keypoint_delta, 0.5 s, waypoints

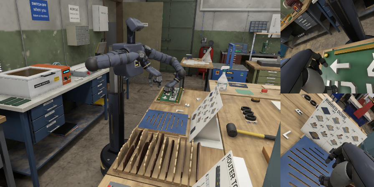R 111 382 1297, 0 100 0, 98 0 -21, 19, tips 15 23 125, 15 71 125, 6 44 74, -10 40 66, -21 39 59. L 275 583 1707, -1 100 -4, 97 2 25, 33, tips 15 -14 125, 15 -80 125, 6 -43 74, -10 -40 66, -21 -39 60. Base. Camera 653, 1 32 95, 100 -2 0

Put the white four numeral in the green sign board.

R500500500495500501504500499t500499499i500500500m500500500r500500500l500500500 L551499462477500536532499468t500499500i500500500m500500500l500500499 B500500500
